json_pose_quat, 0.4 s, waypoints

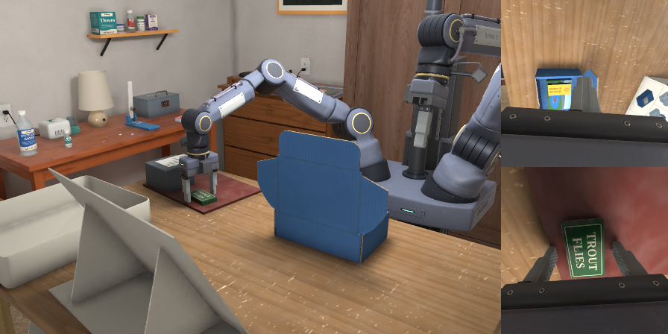R 578 -423 28, 0 0 -100, -98 18 0, 81. L 537 201 291, 26 2 -97, 96 5 26, 0. Base. Camera 1479 532 570, -72 -61 -33, -64 77 -1
{"right": {"position": [0.578, -0.423, 0.028], "rotation": [0.001, 0.642, -0.767, 0.001], "gripper": 0.081}, "left": {"position": [0.537, 0.201, 0.291], "rotation": [0.089, 0.682, 0.719, 0.096], "gripper": 0.000}, "base": [0.000, 0.000, 0.000]}

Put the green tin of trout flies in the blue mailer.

{"right": {"position": [0.578, -0.422, 0.023], "gripper": 0.051}}
